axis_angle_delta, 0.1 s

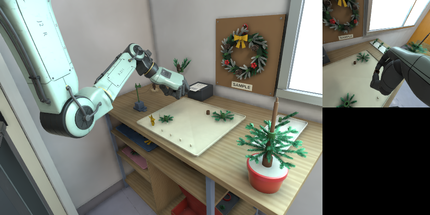R 520 164 179, 30 24 -92, 61 -79 -1, 4, tips 23 39 128, 24 70 131, 8 54 76, -13 51 68. Camera 73 -480 521, 44 78 -44, 84 -54 -12

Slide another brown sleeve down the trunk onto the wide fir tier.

position: 0.0 -5.7 3.1; rotation: -0.06 0.03 -1.00 8.0; gripper: 0.0; thumb: 0.1 0.5 -0.2; index: 0.1 -0.6 -0.3; middle: 0.0 0.0 0.0; ring: 0.0 -0.1 0.0
